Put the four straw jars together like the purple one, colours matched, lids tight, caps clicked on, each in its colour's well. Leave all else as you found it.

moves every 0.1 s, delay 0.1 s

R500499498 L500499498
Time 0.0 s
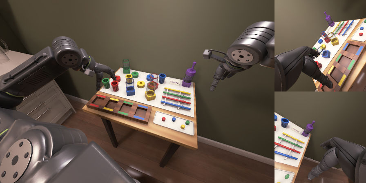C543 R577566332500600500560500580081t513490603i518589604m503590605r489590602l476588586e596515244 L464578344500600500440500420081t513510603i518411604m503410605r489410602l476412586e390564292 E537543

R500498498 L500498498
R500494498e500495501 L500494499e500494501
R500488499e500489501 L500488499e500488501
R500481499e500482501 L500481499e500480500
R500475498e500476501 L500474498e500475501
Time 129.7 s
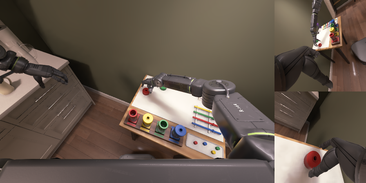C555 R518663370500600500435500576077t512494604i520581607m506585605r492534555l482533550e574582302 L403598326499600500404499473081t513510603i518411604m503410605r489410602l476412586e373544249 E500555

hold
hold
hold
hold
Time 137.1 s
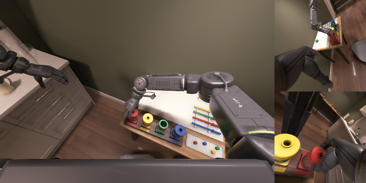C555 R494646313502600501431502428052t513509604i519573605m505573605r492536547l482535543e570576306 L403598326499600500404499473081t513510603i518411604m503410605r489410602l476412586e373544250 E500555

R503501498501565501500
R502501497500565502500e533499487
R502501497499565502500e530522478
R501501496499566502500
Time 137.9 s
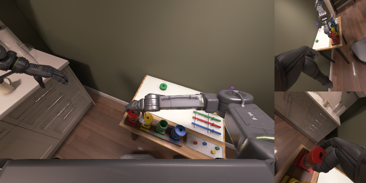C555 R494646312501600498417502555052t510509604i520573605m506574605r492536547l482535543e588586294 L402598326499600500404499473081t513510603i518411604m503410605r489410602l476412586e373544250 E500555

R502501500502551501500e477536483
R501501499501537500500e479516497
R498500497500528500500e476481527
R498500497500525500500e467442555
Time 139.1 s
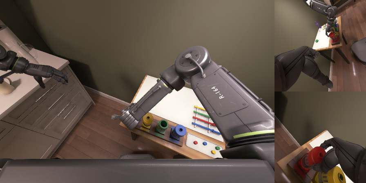C555 R494646312498600500519500598052t513509604i519574605m505574605r492536547l482535543e546557312 L403598326499600500404499473081t513510603i518411604m503410605r489410602l476412586e374544250 E500555

hold
hold
Rt502527494i499484499m500486498
R501501499500499499500t500508500i500496500m500496500
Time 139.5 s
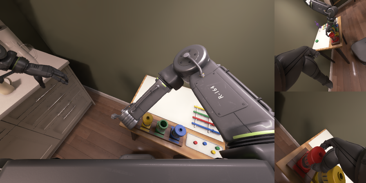C555 R494646312498600500523500597052t515509604i519574605m505573605r492536547l482535543e544556312 L403598326499600500404499473081t513510603i518411604m503410605r489410602l476412586e373544250 E500555

Rt499500500i500501500m500501500
R501501500500498499500t500499500i500502500m500502500e503505500
R501501500500496500500t500499500i500502500m500502500e505505500
R501500501500490500500t500499500i500502500m500502500e510502501
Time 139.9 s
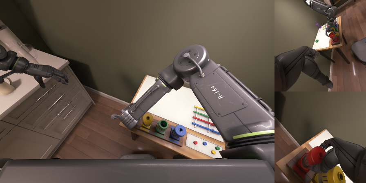C555 R494647312499600500522500598057t515506604i520576605m505575605r492536547l482535543e544556312 L403598326499600500404499473081t513510603i518411604m503410605r489410602l476412586e373544250 E500555

R501500501500472500500t500494499i500506500m500506500r500500501l500500501e523499502
R501500500500452500500t499489499i500507500m500508500r500499503l500499503e543504501
R501500499500437500500t498492500i500504500m500505500r500498506e562509498
R502499499500429500500t498497500i500499500m500501500r500499504l501498505e563501496
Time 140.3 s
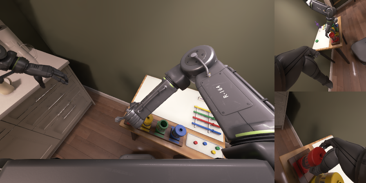C555 R494647313500600499491501600070t515499604i520582605m505582605r492536548l481534544e550556312 L403598326499600500404499473081t513510603i518411604m503410605r489410602l476412586e374544250 E500555

R502498499501427501500t499502501i500496500m500497500l500500503
R502498499501425501500m500496500r500500502e529471498
R501498499501425501500l500500501
R501498499500425501500l500500501
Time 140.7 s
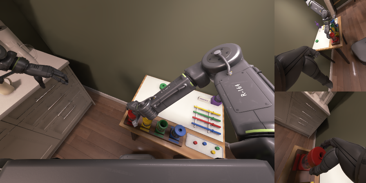C555 R493647312500600499424501565068t513499605i520579605m505579605r492535552l481534548e565554311 L402598326499600500404499473081t513510603i518411604m503410605r489410602l476412586e373544250 E500555

R502498499500425500500r500499503l501499502
R503498499500425500500r500500502
R503498499500425500500e469494503
R502498498499425500500r500500501e474512503
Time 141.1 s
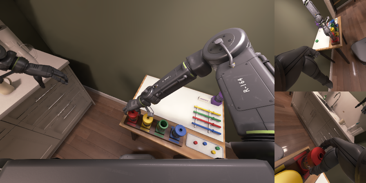C555 R493647312500600500400500491067t513499605i520579605m505578605r492534555l482533550e562544312 L403598326499600500404499473081t513510603i518411604m503410605r489410602l476412586e373544250 E500555

R503499498499425499500e481528503
R505500499500429498500e485538501 Le500502502
R506501501501448498500e489532500
Rt499501500e493521500 Le501495503
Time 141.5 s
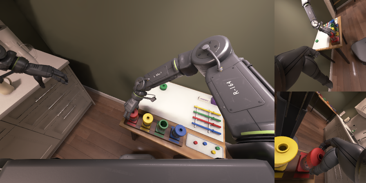C555 R493646312500600500436500423067t513499605i520579605m505578605r492534556l482533550e556549312 L403598326499600500404499473081t513510603i518411604m503410605r489410602l476412586e373544250 E500555

R503500501
hold
hold
hold
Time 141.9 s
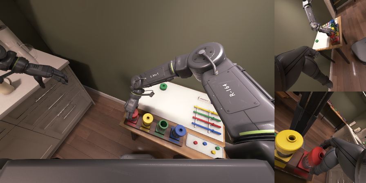C555 R494647312501600500451501413066t512500605i520579605m505578605r492534556l482533550e555554312 L403598326499600500404499473081t513510603i518411604m503410605r489410602l476412586e373544250 E500555

hold
Rt500501500i500496500m500497500
R501500499500501500500t500507500i500494500m500495500e501505500
Rt500509500e505506499
R501500499500502500500t500503500i500494500m500495500
R501499499500503500500i500499500m500495500e507507499
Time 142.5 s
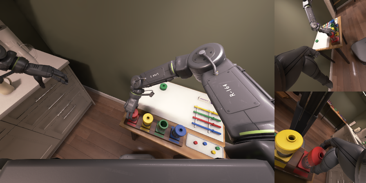C555 R494647312501600500450501413057t512505605i520574605m505575605r492534556l482533550e555555312 L403598326499600500404499473081t513510603i518411604m503410605r489410602l476412586e373543250 E500555

R501499499500507500500t501511499i500493500m500493499r500500499l500500499e510507499
R501500499500525500500t502528496i499487499m500489498r500500497l500500498e527510497
R501500499500546500500t503539491i499481498m500484496
R501500499501562500500m500483496l501500498
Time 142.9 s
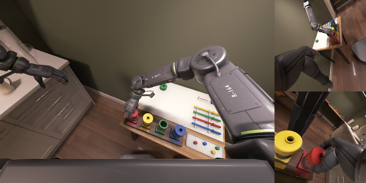C555 R494647313501600500446501416054t512505605i520572605m505572605r492534555l482533549e559557312 L403598326499600500404499473081t513510603i518411604m503410605r489410602l476412586e373543250 E500555

R501500498500568501500t503538490i498479497m500480495r500500498l501500498
R501500498500559501500t503534492i498481497m500482496r500500498
R501499499500546502500t502528494i498484498m500485497r500500498l500500498
R500499500500535502500t502521497i498488499m500489498r500500498l500500498
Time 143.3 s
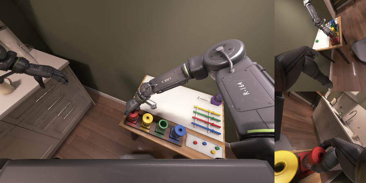C555 R494647312502600500405502469052t512507605i521571605m505572605r492534552l483533547e565550312 L402598326499600500404499473081t513510603i518411604m503410605r489410602l476412586e373543250 E500555

R500499500500530501500t502515499i499491500m499492499r500500498e484482501
R501500499500528500500t502512500i499494500m499494500r500500498l500500498 Le500502501
R502500500500532500500t502508500i499496500m500497500r499501498l500501499e495497500
R502500500501545500500t502510500e505510500
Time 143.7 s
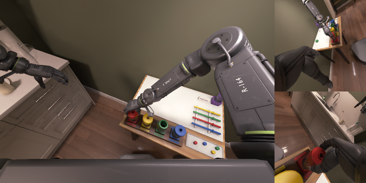C555 R494647312500600499400500502053t512505604i520571605m505571605r492534550l483533545e560543312 L403598326499600500404499473081t513510603i518411604m503410605r489410602l476412586e373543250 E500555

R502500500501559500500t502518499i499493500m500494499e519531500
R503501499500568499500t502529496i499487499m500488498r500501500e528556496
R505502498499573499500t504541490i498481497m500482495e526571493
R506502498499574499500t504540490r500501499l500501499
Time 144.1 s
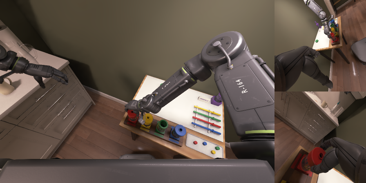C555 R493647313498600500413499548053t513505604i520570606m505571606r491534548l482534544e564549312 L403598326499600500404499473081t513510603i518411604m503410605r489410602l476412586e373544250 E500555

R505502497499575499500t504536492i498483497m500484496e481554495
R502502496499575499500t503532494i499485498m500486497r500501499e436506504
R501501497500567500500t502527496i499486499m500488498r500501499e417474506
R501500499502547500500t501519498i499490500m500491499e430468504
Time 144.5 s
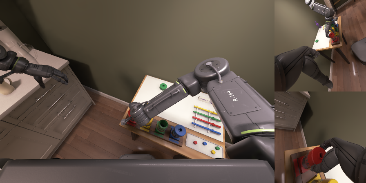C555 R494647313499600499473501596052t513506605i520570605m505571605r492535548l482535543e561565311 L402598326499600500404499473081t513510603i518411604m503410605r489410602l476412586e373544250 E500555

Rt501514499i499492500m500493499
R502500500501511500500t501510500i499494500m500495500
Rt501509500
Rt502515499i499492499m500493499r500500501
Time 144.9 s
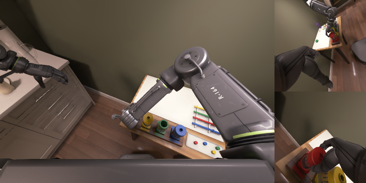C555 R495647312499600500522500598053t513506605i520571605m505572605r492536547l482535543e545557312 L403598326499600500404499473081t513510603i518411604m503410605r489410602l476412586e374544250 E500555

Rt502526496i498487499m499488498l500500501
Rt501518499i499492500m500492499
Rt500503500i500499500m500499500r500500499l501500500
R501501498500498500500t499498500i500501500m501501500r500500499l500500499
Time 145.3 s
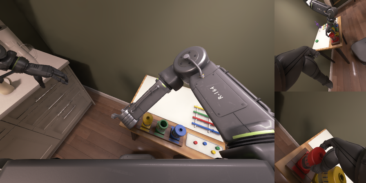C555 R494647313499600500523500597053t514506605i520571605m505571605r492536548l482535544e544557312 L403598326499600500404499473081t513510603i518411604m503410605r489410602l476412586e373544250 E500555

R501500498500496500500t499498500i500502500m500502500e504504500
R501500498500487500500t500498500i500502500m500503500
R500500499499468500500t500497500i500503500m500503500e522496502
R501500499499448500500t500496500i500505500m500505500r500500501l501499502e544497502
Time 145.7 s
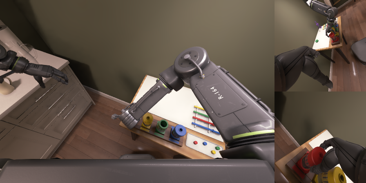C555 R494647312499600500519500598058t513503605i520573605m505574605r492536547l481535543e545557312 L403598326499600500404499473081t513510603i518411604m503410605r489410602l476412586e373544250 E500555

R501499499499434501500t499497500r500497503l500499503e561501499
R502498499500428501500r500498505l501498504
R502498499501425501500r500499503l500499504
R501498499501424501500r500500502
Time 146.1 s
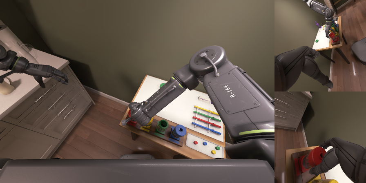C555 R494648312500600498461502592066t513500605i520578605m505578605r492534550l482534545e560556312 L403598326499600500404499473081t513510603i518411604m503410605r489410602l476412586e373544250 E500555

R500498498501424501500r500500502l500500502
R501498499500424501500
R502498499500424501500r500500502l500500501
R503498499500424500500r500500502l500500501e476486502
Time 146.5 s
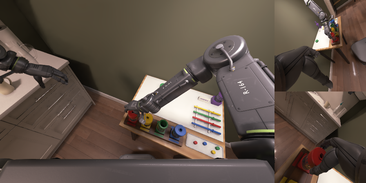C555 R493648312501600499410501544066t513499605i520578605m505578605r492534553l482533548e564548312 L402598326499600500404499473081t513510603i518411604m503410605r489410602l476412586e373544250 E500555

R503497499500425500500e478500502
R504498499500425499500r500500502l501500501e482518503
R504499499500425498500e485534501 Le501497503
R505500500500433498500t500501500e486538500
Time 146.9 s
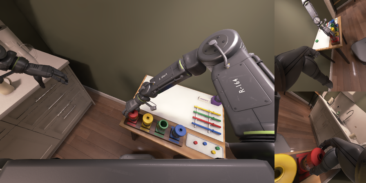C555 R493647312499600500410499457066t513499605i520578605m505578605r492534555l482533549e559546312 L403598326499600500404499473081t513510603i518411604m503410605r489410602l476412586e373544250 E500555

R505500502500454498500e490530499
hold
hold
hold
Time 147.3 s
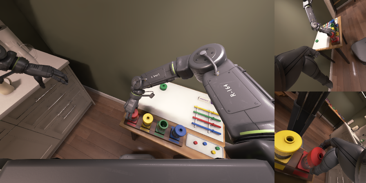C555 R494647312500600500447500415066t513500605i520578605m505578605r492534556l482533550e556556312 L403598326499600500404499473081t513510603i518411604m503410605r489410602l476412586e373544249 E500555

hold
hold
Rt500504500i500496500m500495500
R501500499500501500500t500509500i500490500m500490500e501505500
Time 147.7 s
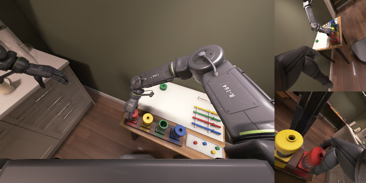C555 R494647312501600500451501413065t513500605i520578605m505578605r492534556l482533550e555556312 L403598326499600500404499473081t513510603i518411604m503410605r489410602l476412586e373544250 E500555

Rt500511500i500488500m500488500e505506499
R501500498500502500500t500503500i500499500m500498500
R502500498501503500500t501520499i499493500m500493499r500500498l500500499e507506499
R501500499500507500500t503537492i498485498m500485496l500500498e511507498
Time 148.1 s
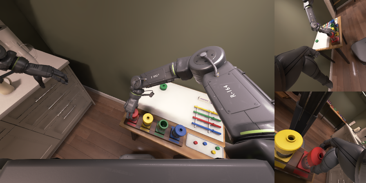C555 R494647312501600500450501414055t513504605i521571605m505571605r492534556l482533550e556557312 L403598326499600500404499473081t513510603i518411604m503410605r489410602l476412586e373544250 E500555

R501500499501525500500t504545487i498479497m499480494r500500497e528510496
R501501499500546500500m499479494l501500498
R501501499500563500500t504544485i498475495m499476493r500500498l501500498
R501501499500569501500r500500498
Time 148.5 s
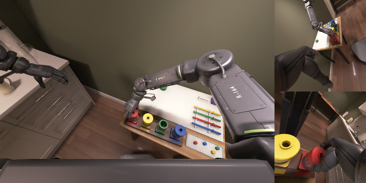C555 R494648312502600501427502431052t513508605i520572605m505572605r492534553l483533548e563559311 L403598326499600500404499473081t513510603i518411604m503410605r489410602l476412586e373544250 E500555

R501500499500558502500r500500498l500500498
R501500499500542502500i497477496m500477494r500500498l500500498
R501500499500529501500t503542488i497479497m500479495r500500498
R501500499500522500500t503538490i498482497m500482496r500500498l500500498
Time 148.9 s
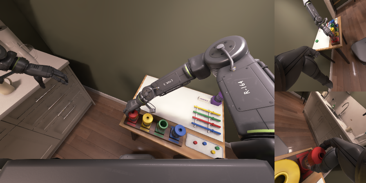C555 R494648312501600499401501484051t513507605i520570605m505571605r492533550l483533545e565549312 L402598326499600500404499473081t513510603i518411604m503410605r489410602l476412586e373544250 E500555

R501500499500519501500t503534492i499484498m500484497r500501498e484487501
R501500500500518500500t503531494i499485499m500485497l500501499e495495500
R502500499500517500500t503529495i498486499m500486498l500501499
R503501500501517499500t503531494m500485497r499501499
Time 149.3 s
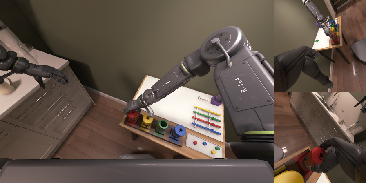C555 R494647312500600499400500505052t512506604i520571605m505571605r492534548l482534544e560543312 L403598326499600500404499473081t513510603i518411604m503410605r489410602l476412586e373543250 E500555

R502501499501524500500t503537491i498482497m500482496l500501499
R500501500500540500500t504543487i498478496m500479494e507514500
R500501500500557501500t504545486i498477496m500477494r500501499e520534499 Le500501501
R501502499500568500500e530561495
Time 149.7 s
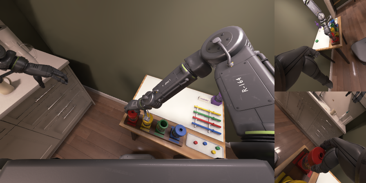C555 R493647313499600499406500535052t512507604i520570605m505571605r491535548l482535543e561543312 L403597326499600500404499473081t513510603i518411604m503410605r489410602l476412586e373543250 E500555

R504502498500573499500t505546485r500501499e526578490
R505503498499575499500t505544486i498480496m500480494e505574490
R505503498499573499500t506541489i498482497m500481495e479552494
R503503497500565500500t505538491i498483498m500482496e448508504
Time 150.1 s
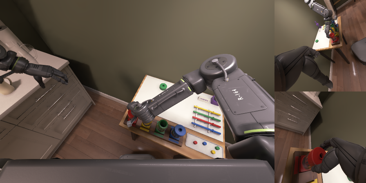C555 R493648313499600499456501590051t511506604i520570605m505571605r492536547l482535543e567562310 L402598326499600500404499473081t513510603i518411604m503410605r489410602l476412586e373544250 E500555

R502502498501554500500t504536492m499483496e433477508
R502502499501542500500t505534492i498483498e434467506
R503502499501531500500t509532493i497484498e450474502
Rt512531494
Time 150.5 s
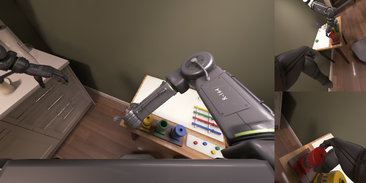C555 R494648312499600499511501599051t505508604i522570605m506573605r492536547l482535543e552562311 L403598326499600500404499473081t513510603i518411604m503410605r489410602l476412586e374544250 E500555

Rt515530494
Rt517530494
Rt519530494
R503502499t519532493
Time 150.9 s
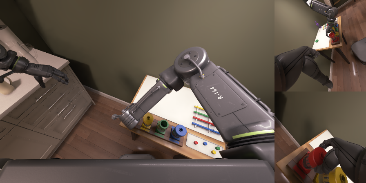C555 R494648312499600500520500598051t504508604i522570605m507573605r492536547l482535543e545557312 L403598326499600500404499473081t513510603i518411604m503410605r489410602l476412586e374544250 E500555

Rt519534493i495484498m497480496
Rt512521498i497490499m498488498
Rt502503500i499498500m500498500
Rt499499500i500501500m500501500
Rt499499500i500502500m500501500
